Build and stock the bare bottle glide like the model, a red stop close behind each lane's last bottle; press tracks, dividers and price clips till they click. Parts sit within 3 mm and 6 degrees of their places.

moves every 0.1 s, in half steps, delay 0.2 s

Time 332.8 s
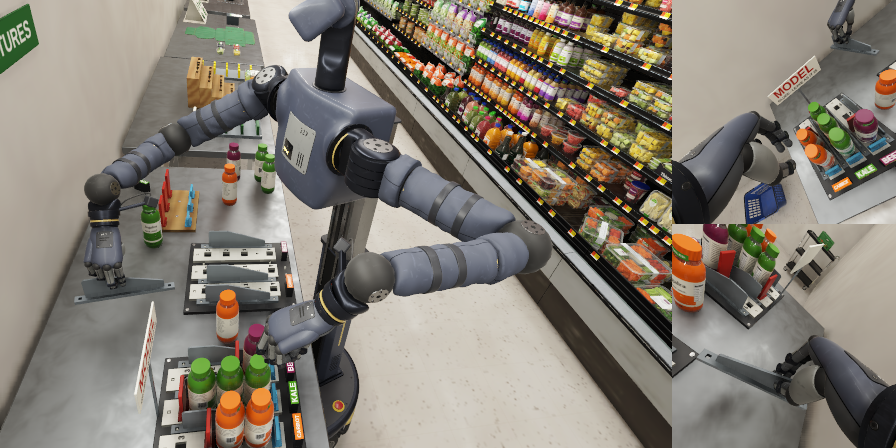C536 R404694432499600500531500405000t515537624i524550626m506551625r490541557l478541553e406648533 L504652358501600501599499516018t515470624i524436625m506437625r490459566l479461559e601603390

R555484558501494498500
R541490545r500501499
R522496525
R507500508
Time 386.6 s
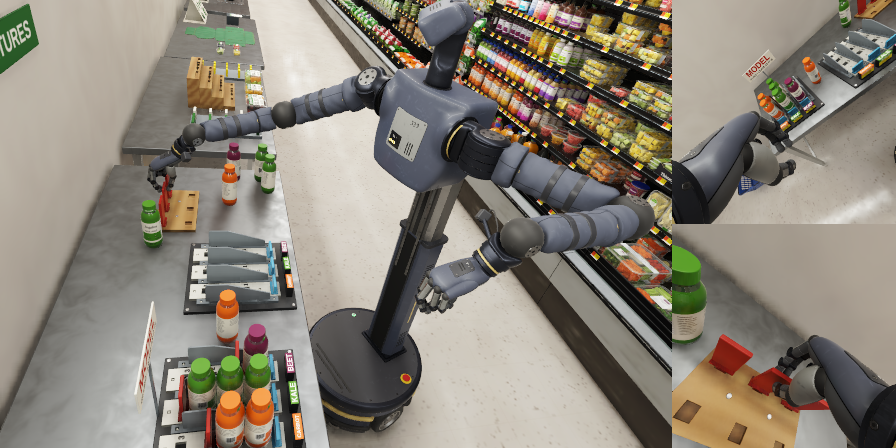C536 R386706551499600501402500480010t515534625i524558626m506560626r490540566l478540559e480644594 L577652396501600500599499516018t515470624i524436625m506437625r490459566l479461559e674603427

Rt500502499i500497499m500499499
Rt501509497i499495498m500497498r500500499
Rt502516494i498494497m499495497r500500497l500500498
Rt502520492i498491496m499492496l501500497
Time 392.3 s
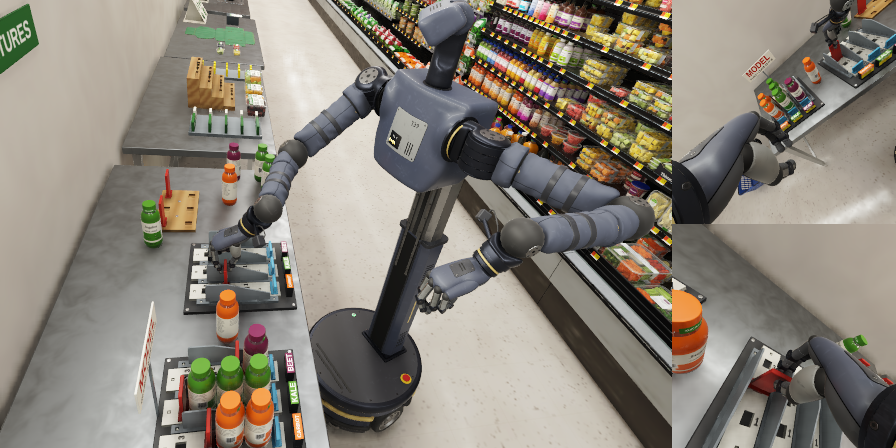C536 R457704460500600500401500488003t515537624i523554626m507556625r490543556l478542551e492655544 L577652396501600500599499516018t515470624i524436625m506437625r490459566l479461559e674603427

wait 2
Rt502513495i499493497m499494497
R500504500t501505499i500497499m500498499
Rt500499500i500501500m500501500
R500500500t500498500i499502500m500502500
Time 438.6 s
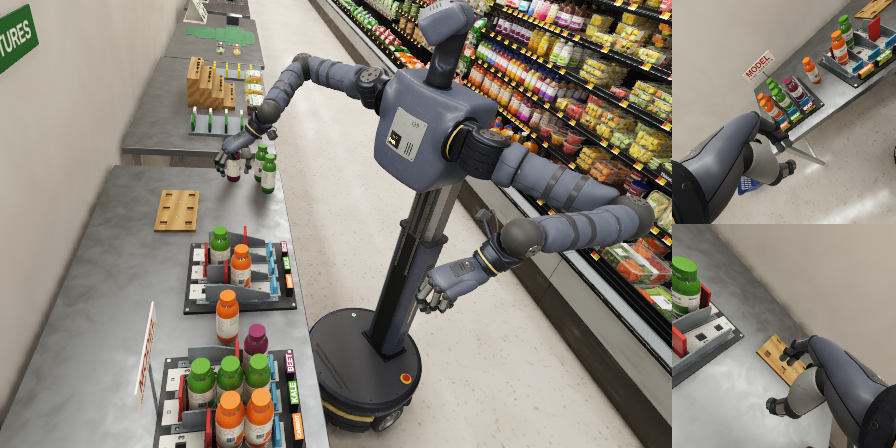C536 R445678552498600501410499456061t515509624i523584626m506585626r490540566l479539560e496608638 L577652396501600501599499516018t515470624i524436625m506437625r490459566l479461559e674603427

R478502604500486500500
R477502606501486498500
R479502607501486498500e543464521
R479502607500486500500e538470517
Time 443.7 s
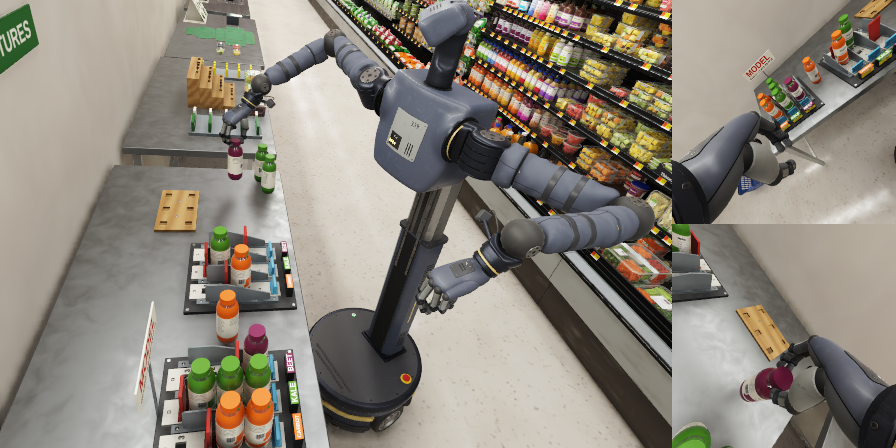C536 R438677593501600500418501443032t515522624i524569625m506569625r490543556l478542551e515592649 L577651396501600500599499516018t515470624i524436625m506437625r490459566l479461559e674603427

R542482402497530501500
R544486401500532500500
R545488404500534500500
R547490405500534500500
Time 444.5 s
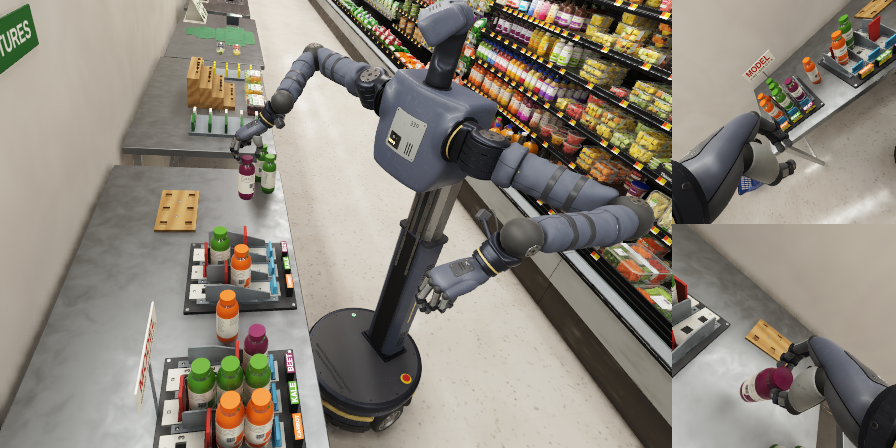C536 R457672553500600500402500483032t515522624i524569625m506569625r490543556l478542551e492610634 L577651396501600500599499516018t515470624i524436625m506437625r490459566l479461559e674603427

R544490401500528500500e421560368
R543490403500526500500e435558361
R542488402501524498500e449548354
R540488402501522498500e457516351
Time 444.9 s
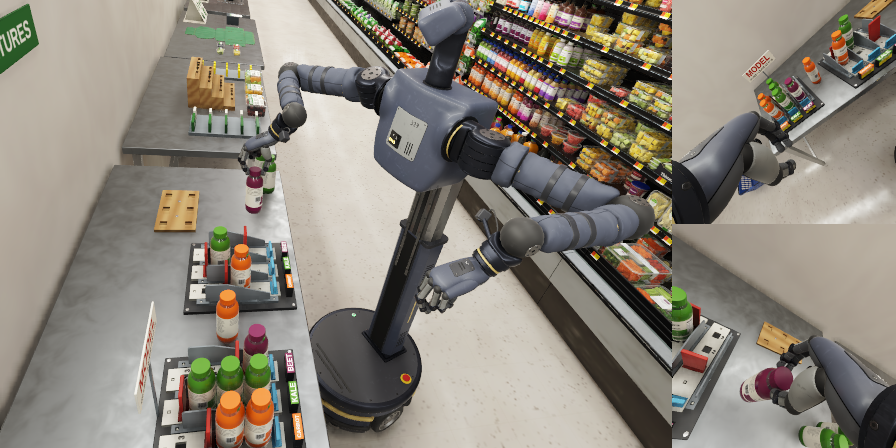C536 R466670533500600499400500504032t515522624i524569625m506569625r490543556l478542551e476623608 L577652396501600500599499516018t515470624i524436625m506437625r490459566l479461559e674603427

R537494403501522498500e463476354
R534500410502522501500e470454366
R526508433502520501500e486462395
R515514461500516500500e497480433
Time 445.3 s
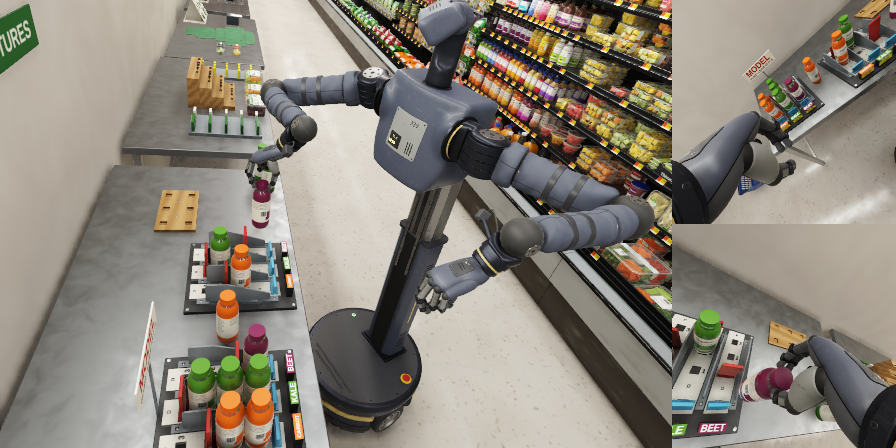C536 R474669512501600500402501521032t515522624i524569625m506569625r490543556l478542551e468621578 L577652396501600500599499516018t515470624i524436625m506437625r490459566l479461559e674603427

R507514484498510499500e501492470
R503508497498506499500e499492487
R502502501e500490491
hold
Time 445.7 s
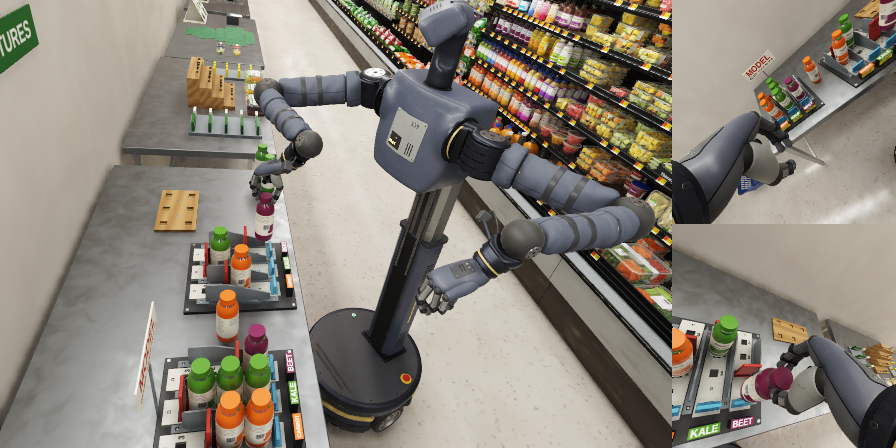C536 R477672504500600500405500531032t515522624i524569625m506569625r490543556l478542551e467618568 L577652395501600501599499516018t515470624i524436625m506437625r490459566l479461559e674603427

hold
hold
hold
hold
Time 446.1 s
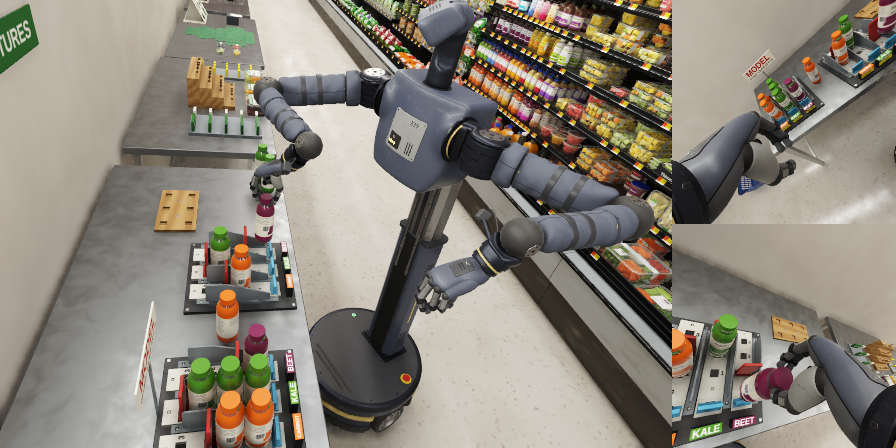C536 R477672504500600500405500532032t515522624i524569625m506569625r490543556l478542551e467617568 L577652396501600501599499516018t515470624i524436625m506437625r490459566l479461559e674603427

hold
R501498503
R501498503
hold
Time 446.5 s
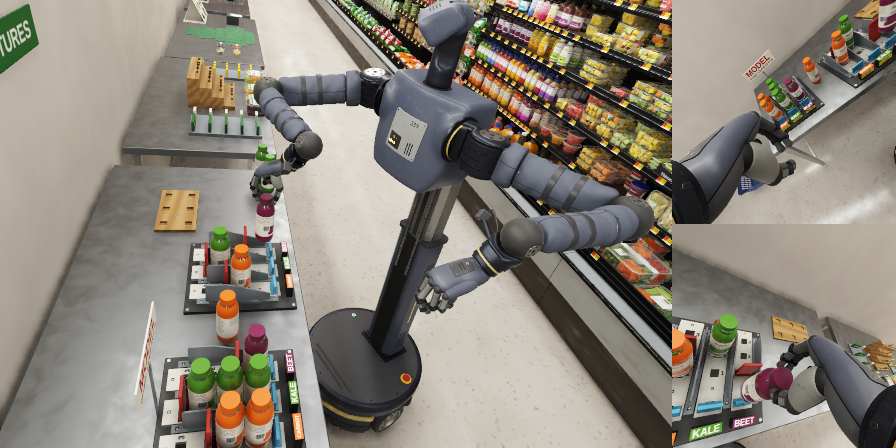C536 R477672504500600500405500532032t515522624i524569625m506569625r490543556l478542551e467617568 L577652396501600500599499516018t515470624i524436625m506437625r490459566l479461559e674603427

hold
R490510498502502501500e500488491
R483524494504502502500e498484490
R485540493e498478486
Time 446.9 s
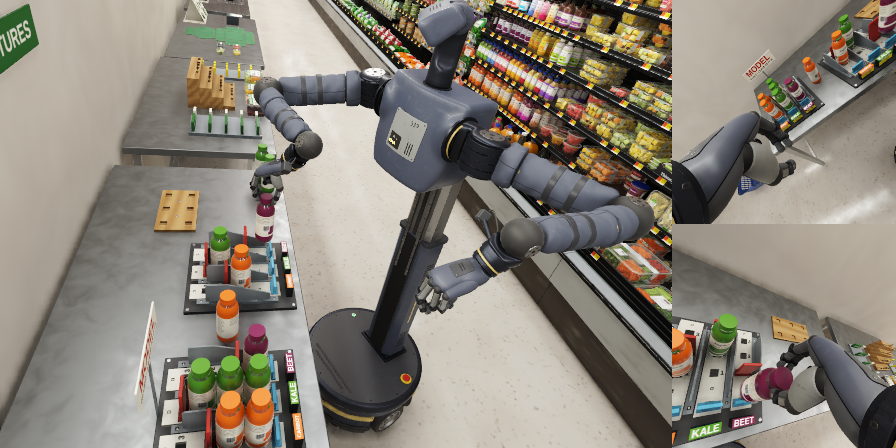C536 R477672504500600500405500532032t515522624i524569625m506569625r490543556l478542551e467617568 L577652396501600500599499516018t515470624i524436625m506437625r490459566l479461559e674603427

R491550496e500490485
R494546499
R496536500
R497524501
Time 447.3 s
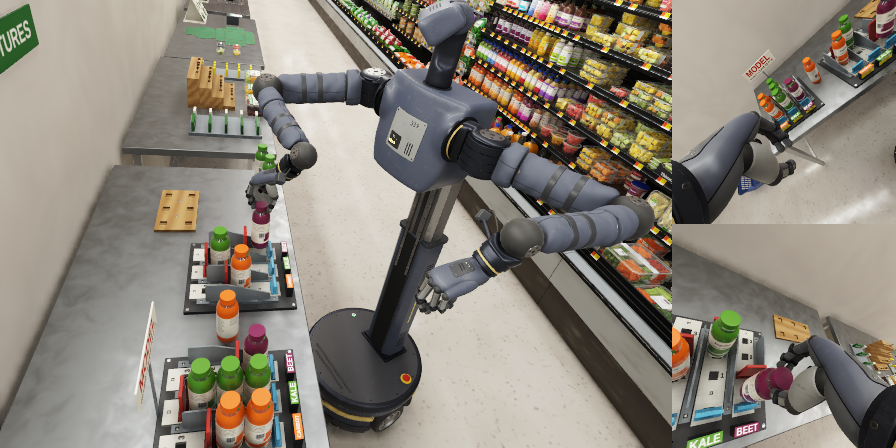C536 R474682503500600502405499533032t515522624i524569625m506569625r490543556l478542551e467615565 L577652396501600501599499516018t515470624i524436625m506437625r490459566l479461559e674603427

R497516501
R498508499
R500506500
hold
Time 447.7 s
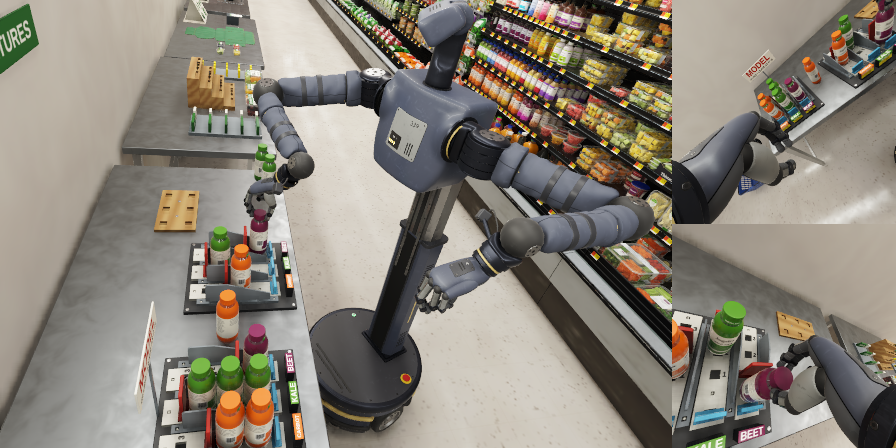C536 R473687503500600501405499533032t515522624i524569625m506569625r490543556l478542551e468618565 L577652396501600500599499516018t515470624i524436625m506437625r490459566l479461559e674603427

hold
R502498501
hold
R503500499
R503502499
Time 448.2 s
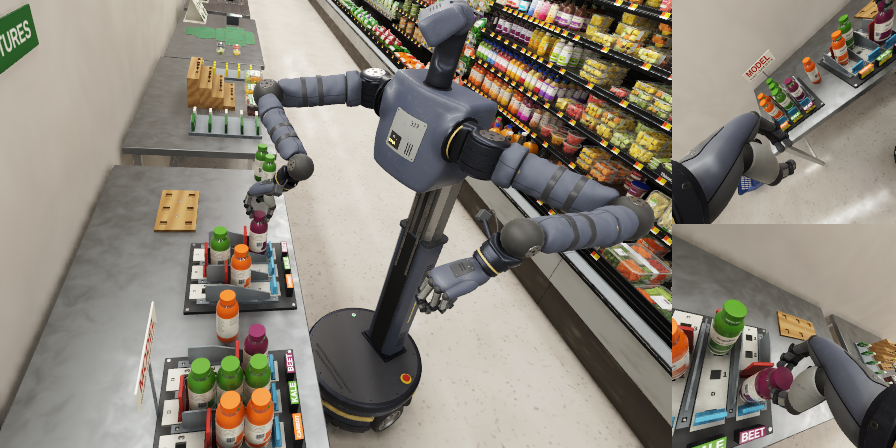C536 R473688503500600501405499533032t515523624i524569625m506569625r490543556l478542551e468618565 L577652396501600500599499516018t515470624i524436625m506437625r490459566l479461559e674603427

R502502501t504530490
hold
hold
hold
R500504500501502498500t502515496i499492498m500492497
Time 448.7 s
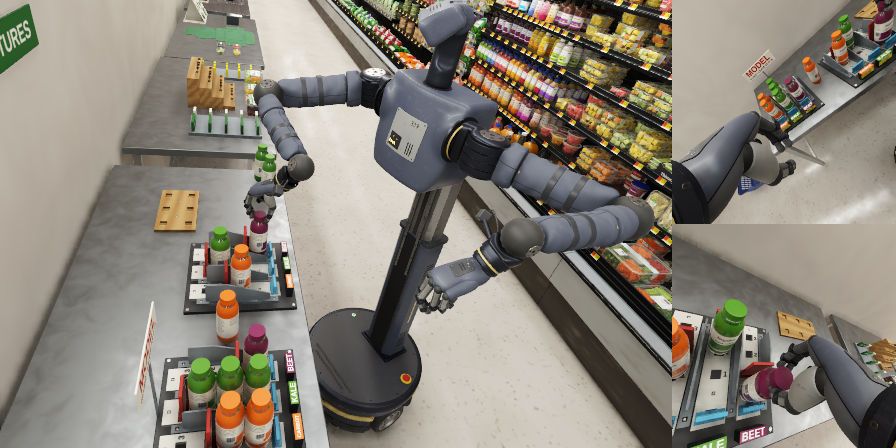C536 R474688503499600501405499533032t516523624i524569625m506569625r490543556l478542551e468618565 L577652396501600500599499516018t515470624i524436625m506437625r490459566l479461559e674603427

R500502500t499500500i500499500m500499500
Rt500499500i500502500m500501500
Rt500498500i500503500m500503500
Rt500497500i500504500m500504500
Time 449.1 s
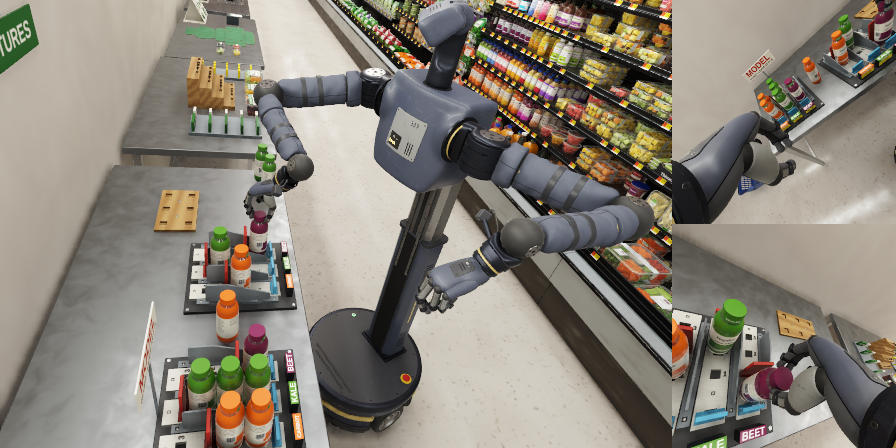C536 R474688503500600502406500533035t515520624i524570626m506570625r490543556l478542551e468618565 L577652396501600500599499516018t515470624i524436625m506437625r490459566l479461559e674603427

Rt500493500i500508500m500508500r500499502l500499501
Rt500489500i500514500m500514500r500497503l500499504
R500494500i500510500m500510500r500498506l500499503
R500472500t500495500r500499504l501499506
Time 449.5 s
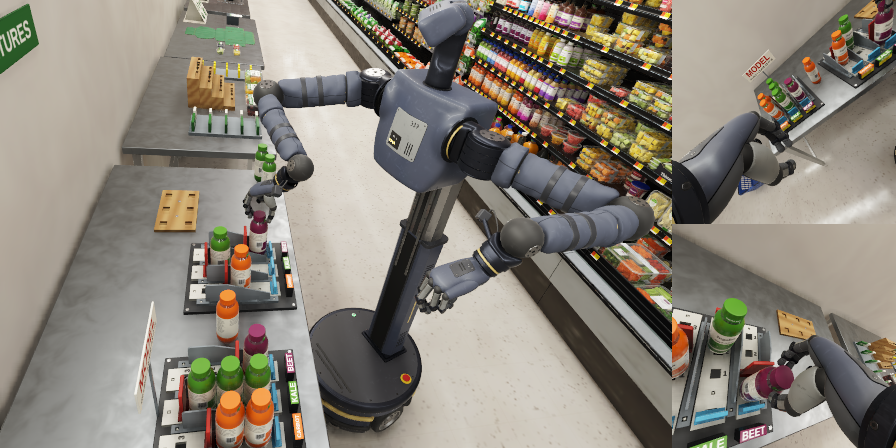C536 R474688503500600502406500533051t515514624i524579626m507580626r490541558l478541552e468618565 L577652396501600500599499516018t515470624i524436625m506437625r490459566l479461559e674603427

R499448506500496500500e493470515
R495450535500482500500r500500502e490460551
R491468568500468500500r500500502l500500502e493464593
R488492591500462500500r500500502e501474625
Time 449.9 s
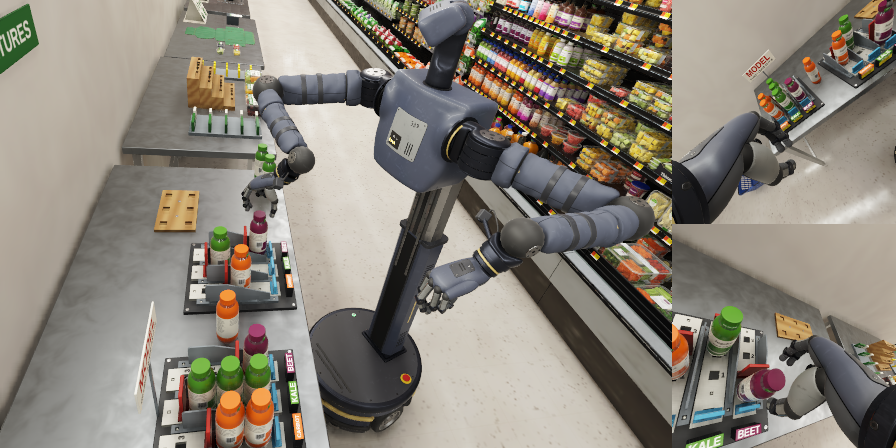C536 R473680505500600502404500528061t515509624i524584626m507585625r490540562l479540558e467613569 L577652395501600501599499516018t515470624i524436625m506437625r490459566l479461559e674603427

R487506602498462499500r500500502l500499501e515476638
R487514606498462499500r500500502
R487516608500462500500r500500502
R488514609500462500500
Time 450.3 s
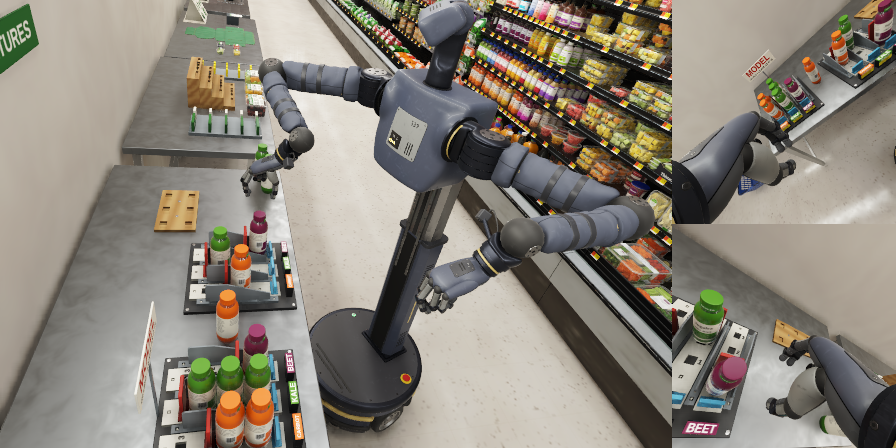C536 R470680526500600501400500500061t515509624i524584626m507585625r490540565l479539560e470608598 L577652396501600501599499516018t515470624i524436625m506437625r490459566l479461559e674603427

R489508611500464500500
R489504613500464500500
R487500612500466500500
R487498612500466500500
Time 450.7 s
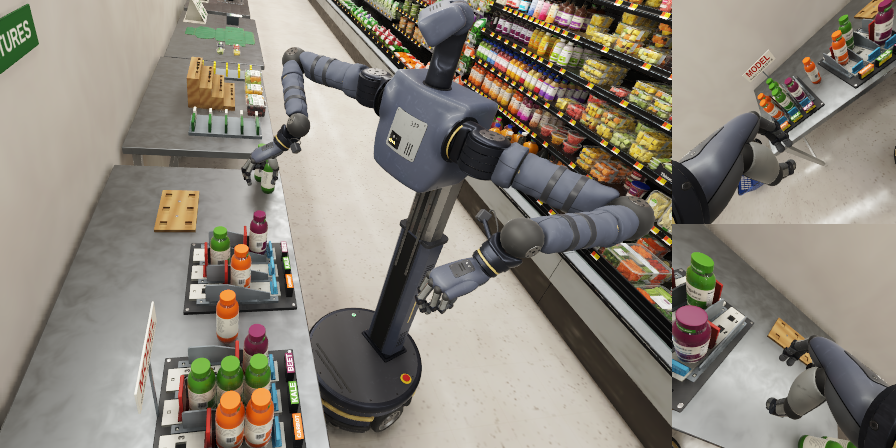C536 R468682549500600501404500473061t515509624i524584626m507585625r490540566l479539560e490606632 L577652396501600501599499516018t515470624i524436625m506437625r490459566l479461559e674603427

R488494611500466500500
R489494611501466498500e640484565
R488492609500468500500
R487492597500470500500
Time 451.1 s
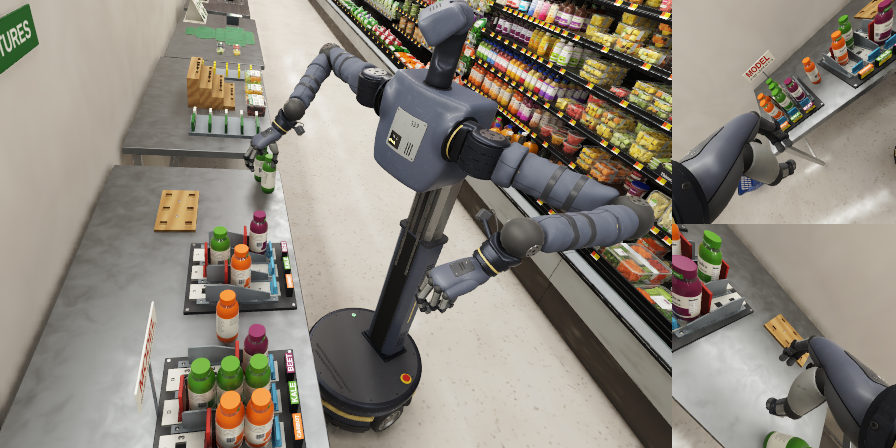C536 R466681573501600501413501450061t515509624i524584626m507585625r490540566l479539560e521603652 L577651396501600501599499516018t515470624i524436625m506437625r490459566l479461559e674603427

R489494587500472500500
R489496578500474500500e531450503
R488496576500476500500e526480501
R490496572500478500500e532508506
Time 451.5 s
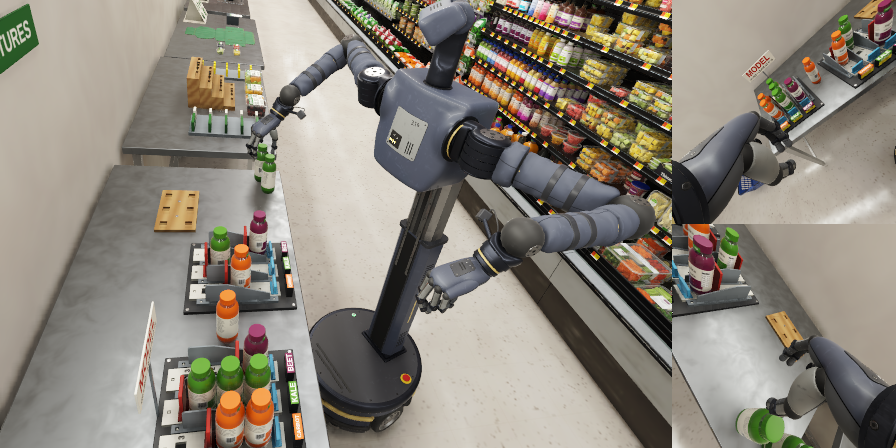C536 R463680593500600501425501434061t515509624i524584626m507585625r490540566l479539560e533593655 L577652396501600500599499516018t515470624i524436625m506437625r490459566l479461559e674603427

R491498575500476500500e532526508
R491502588500470500500e532542508
R489506598500464500500
R489514587500464500500
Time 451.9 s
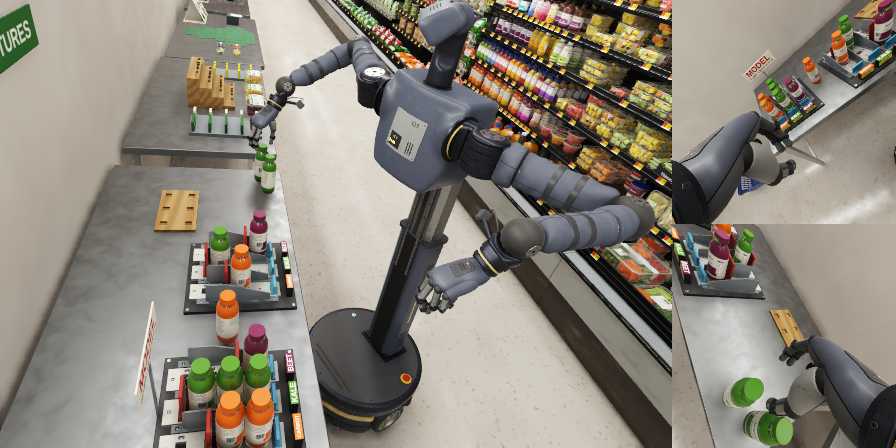C536 R461680610500600501438501421061t515509624i524584626m507585625r490540566l479539560e540597656 L577652396501600500599499516018t515470624i524436625m506437625r490459566l479461559e674603427

R491522568500466500500
R494526539500474500500
R496522518502484501500
R499514506503492499500
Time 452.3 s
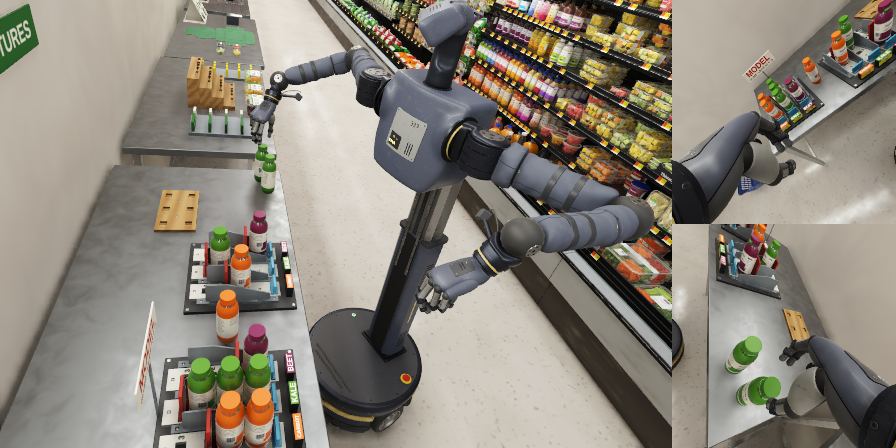C536 R459684625500600500458500409061t515509624i524584626m507585625r490540566l479539560e538605656 L577651396501600500599499516018t515470624i524436625m506437625r490459566l479461559e674604427

hold
hold
R500500500
hold
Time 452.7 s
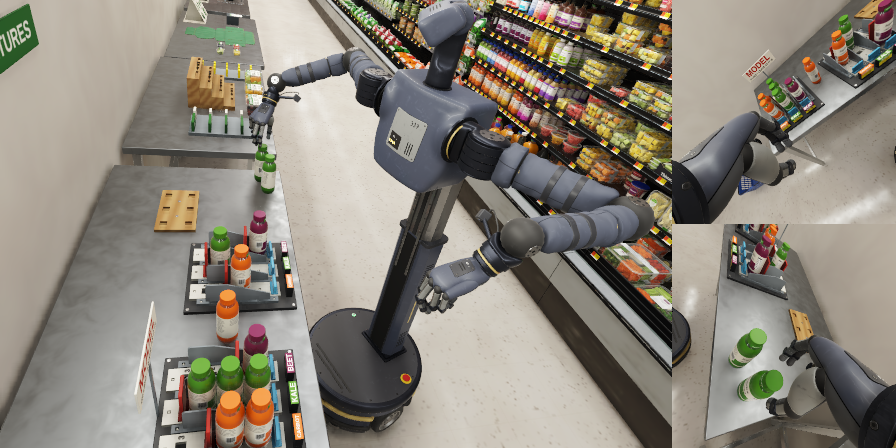C536 R459686626500600501461501408061t515509624i524584626m507585625r490540566l479539560e537606656 L577652396501600500599499516018t515470624i524436625m506437625r490459566l479461559e674604427

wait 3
R501500498
hold
R501500498
hold
R500500500
Rt500501500m500499500
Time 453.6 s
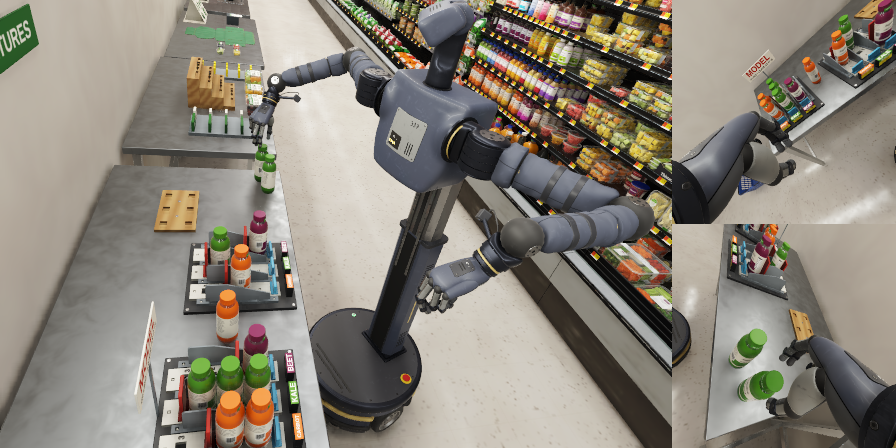C536 R459686625500600501461501408061t515509624i524584626m507585625r490540566l479539560e537606656 L577652396501600500599499516018t515470624i524436625m506437625r490459566l479461559e674604427

R500512500t500510500i500491500m500491500
R498530499497498501500t500512500i500489500m500488500
R496538498t500512500i500488500m500488500
R498534499t500510500i500488500m500488500
R500520500t500509500i500494500m500494500
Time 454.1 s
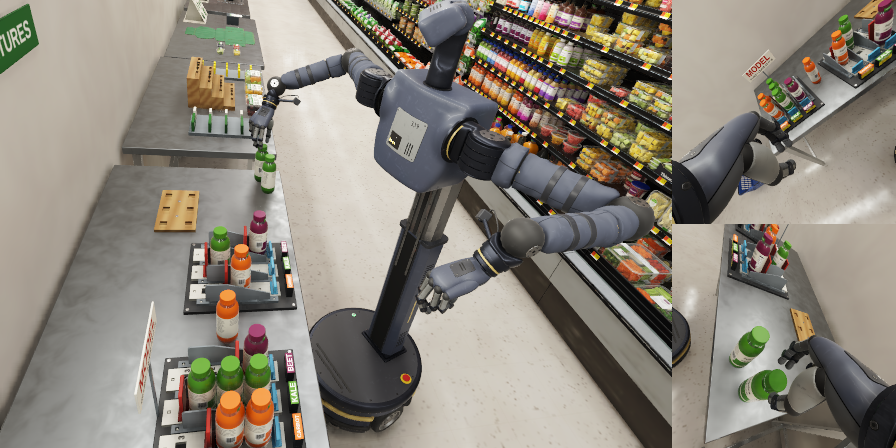C536 R459691625500600500462500407039t515520624i524574626m507574626r490540566l479539560e535608656 L577652396501600500599499516018t515470624i524436625m506437625r490459566l479461559e674604427

R502508501t500498500i500498500
Rt501512497i499494498m500496498r500500499l500501499
Rt502524493i498488496m499490496r500500497l501500497
Rt503532489i498485495m499487494
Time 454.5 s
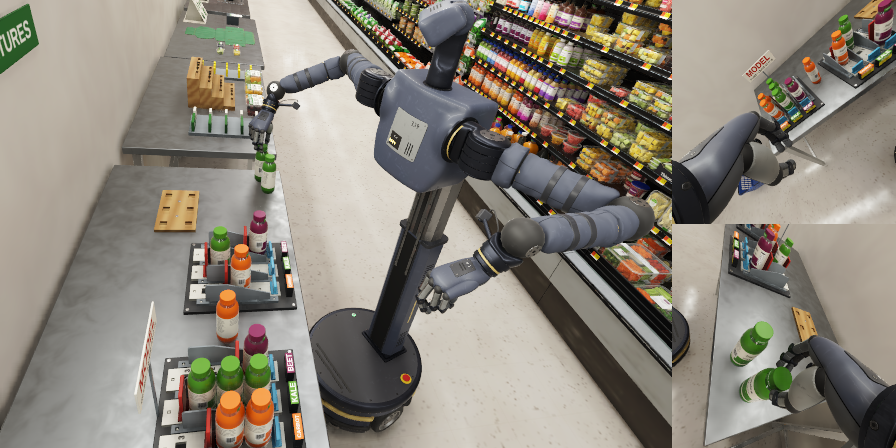C536 R459693625499600500462500407034t515520625i524569626m507569626r490540566l478539559e534608655 L577652396501600500599499516018t515470624i524436625m506437625r490459566l479461559e674603427

Rr500500497l501501497
Rt504532490i498484496m500485495r500500497l501501497
Rt504531490
Rr500500497l500500498
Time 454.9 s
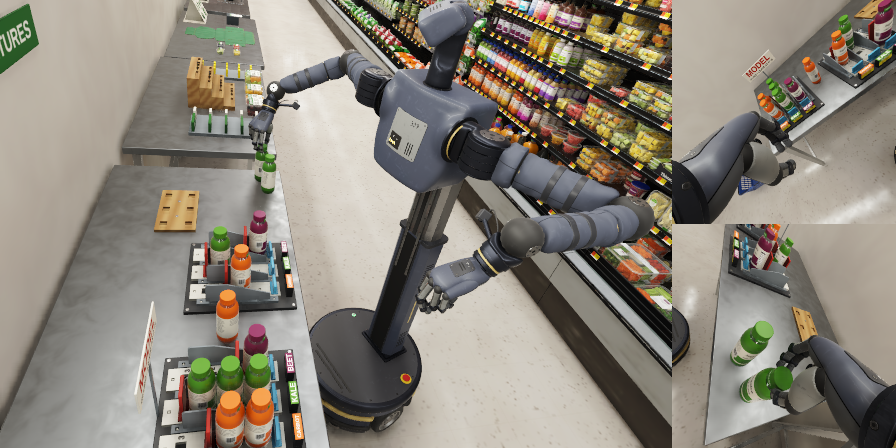C536 R459693625499600500462500407031t515523624i524569625m506569625r490540562l479540556e534608655 L577652396501600500599499516018t515470624i524436625m506437625r490459566l479461559e674603427

hold
R500504500m499485494r500501497l500500498
hold
hold
R500486500i497484495r499501498l500501499
